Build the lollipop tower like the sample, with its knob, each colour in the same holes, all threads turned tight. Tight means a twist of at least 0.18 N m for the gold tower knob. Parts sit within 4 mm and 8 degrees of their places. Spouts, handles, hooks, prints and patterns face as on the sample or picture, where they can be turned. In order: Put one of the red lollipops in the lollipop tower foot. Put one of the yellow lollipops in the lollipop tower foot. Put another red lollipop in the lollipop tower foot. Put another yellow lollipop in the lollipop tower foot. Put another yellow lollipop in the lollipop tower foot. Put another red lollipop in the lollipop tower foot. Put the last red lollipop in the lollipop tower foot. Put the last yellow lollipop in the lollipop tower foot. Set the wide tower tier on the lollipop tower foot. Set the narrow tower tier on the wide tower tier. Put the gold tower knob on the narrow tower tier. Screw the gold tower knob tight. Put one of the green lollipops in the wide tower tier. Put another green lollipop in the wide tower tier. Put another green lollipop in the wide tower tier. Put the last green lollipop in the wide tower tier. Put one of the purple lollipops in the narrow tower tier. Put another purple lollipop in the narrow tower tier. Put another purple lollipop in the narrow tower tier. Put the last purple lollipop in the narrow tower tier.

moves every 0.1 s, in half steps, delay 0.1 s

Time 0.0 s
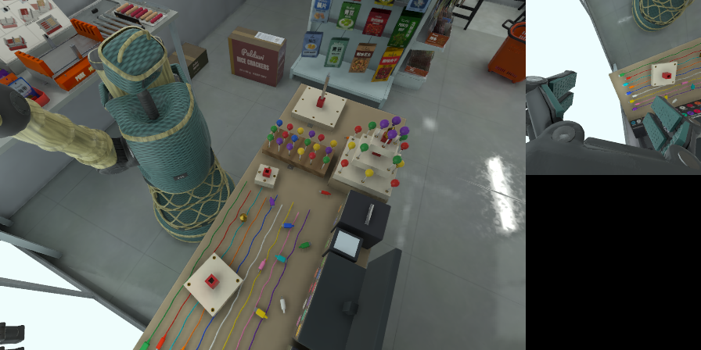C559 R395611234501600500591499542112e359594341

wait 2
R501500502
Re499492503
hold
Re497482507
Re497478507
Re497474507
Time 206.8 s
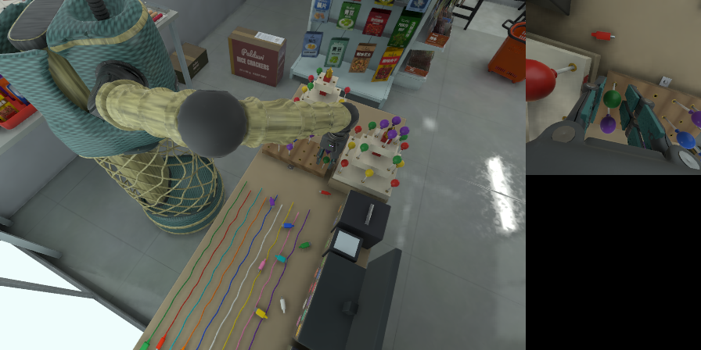C559 R560695383500600501410500544035e476579320

hold
hold
R499498503
R499486503500500500496e498502497
R499470503e491494494
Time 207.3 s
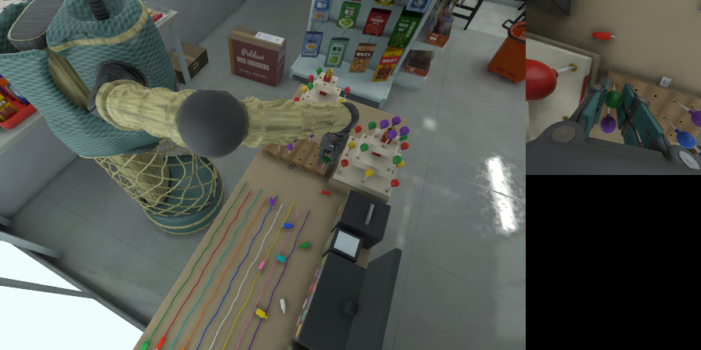C559 R560695383500600501410500544024e476579320

R500448500e485484495
R499430503e479474497
R501418513498496501500e481472503
R503418524498492501500
R506428529500492500500
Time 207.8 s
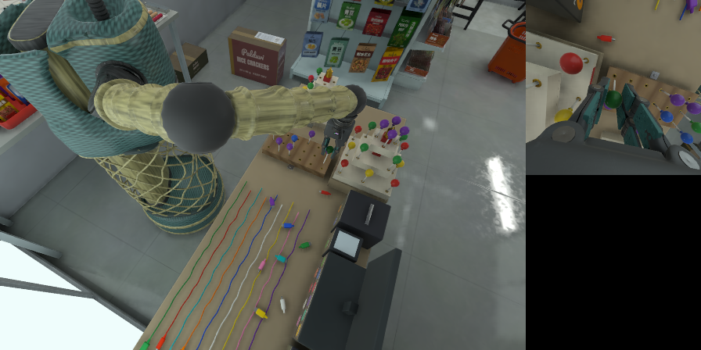C559 R561678385501600500410500543023e471574319

R505442527501492502500
R504456526501492502500
R505470527502492499500
R507484533502490499500e510498512
R509490544500486500500e519502519
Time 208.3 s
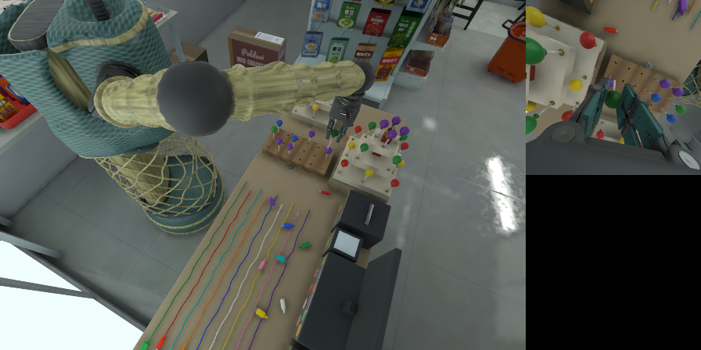C559 R562665392500600501406500535023e471569323

R512494564502480499500e528502534
R516496582502474499500e534502547
R517498598502470499500e542506556
R517500603503470498500e543508561
R519500601503468498500e541510562
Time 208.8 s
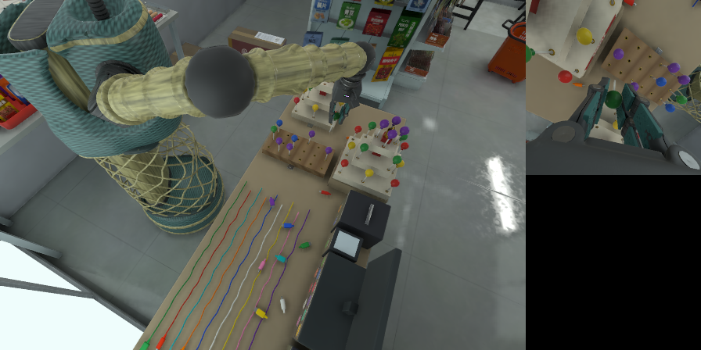C559 R566664413500600502401500513023e479570334

R519500601503468498500e541514562
R520500603503468498500e540514564
R519500601503468498500e537514566
R517498595503470498500e533516564
R515500588502472496500e529518557
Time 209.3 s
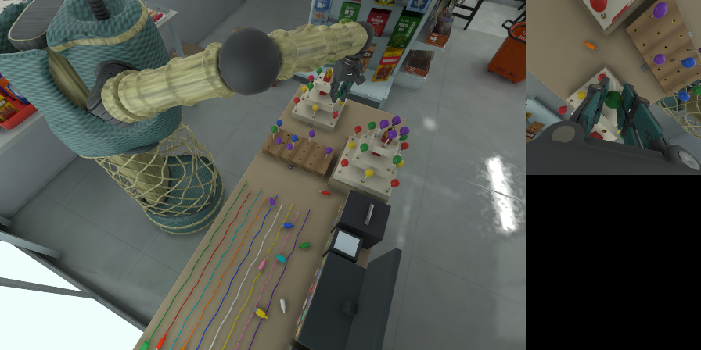C559 R572664440500600505401501483023e491573352

R513504570502478496500
R508510550503484498500
R504514526
R500516507
R500512500500500500500
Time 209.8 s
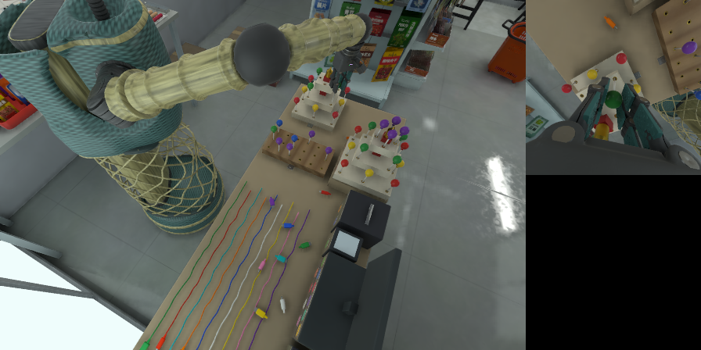C559 R574667454501600506405503468023e497577364

R500506500
R500502500
hold
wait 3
R500502500
R499506498501498502500
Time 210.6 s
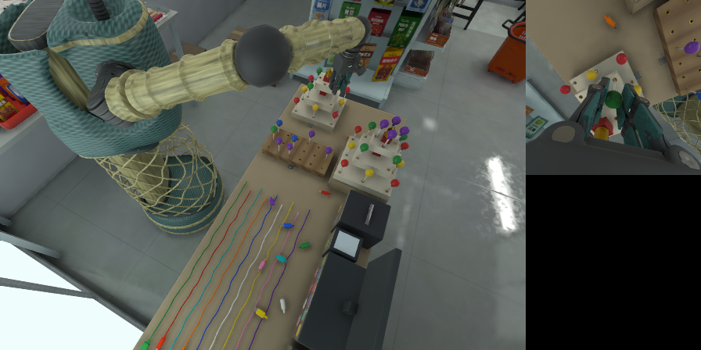C559 R574668454501600506405503468023e497578364

R499508498
R500510500503500501500
R498510501
R498512501
R500512500
